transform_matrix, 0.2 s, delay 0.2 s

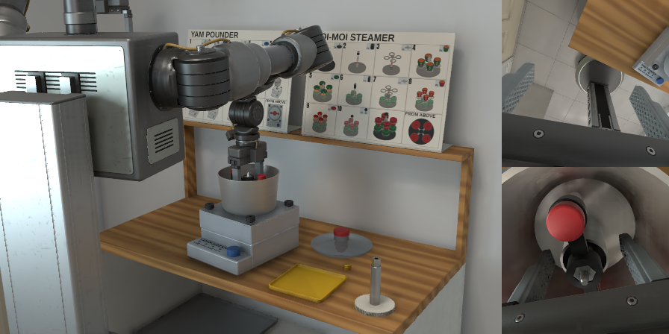R 519 -149 191, 0 0 -100, 94 -34 0, 75. L 560 297 589, 0 0 -100, 0 -100 0, 110. Camera -965 -808 703, 88 39 -27, 39 -92 -3
right matrix: 0.341 0.940 -0.001 0.519 0.940 -0.341 -0.003 -0.149 -0.003 0.000 -1.000 0.191; gripper: 0.075
left matrix: 1.000 0.000 0.000 0.560 0.000 -1.000 0.000 0.297 0.000 0.000 -1.000 0.589; gripper: 0.110

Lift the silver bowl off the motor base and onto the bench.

right matrix: 0.341 0.940 0.000 0.518 0.940 -0.341 -0.003 -0.149 -0.002 0.001 -1.000 0.180; gripper: 0.031
left matrix: 1.000 0.001 0.000 0.559 0.001 -1.000 0.000 0.297 0.000 0.000 -1.000 0.590
